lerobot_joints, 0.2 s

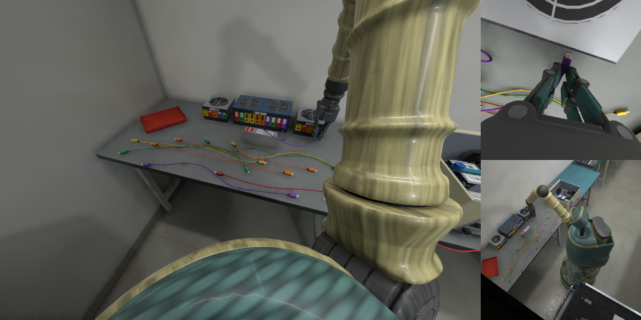R joints 148 13 -45 111 19 -45 -18, 503 -639 59, -7 7 -100, -68 -73 0, 12. Torso joints 479. Base. Head -27 46. Camera 122 -37 527, 62 -31 -72, -45 -89 0
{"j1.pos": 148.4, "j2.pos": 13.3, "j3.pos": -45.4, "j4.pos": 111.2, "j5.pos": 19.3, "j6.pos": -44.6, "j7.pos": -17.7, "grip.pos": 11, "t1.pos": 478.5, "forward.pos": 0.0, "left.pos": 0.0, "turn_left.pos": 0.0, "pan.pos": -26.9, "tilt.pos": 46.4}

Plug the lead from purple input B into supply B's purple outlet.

{"j1.pos": 148.1, "j2.pos": 13.7, "j3.pos": -45.3, "j4.pos": 110.1, "j5.pos": 19.1, "j6.pos": -45.1, "j7.pos": -17.9, "grip.pos": 0, "t1.pos": 478.5, "forward.pos": 0.0, "left.pos": 0.0, "turn_left.pos": 0.0, "pan.pos": -26.7, "tilt.pos": 46.4}
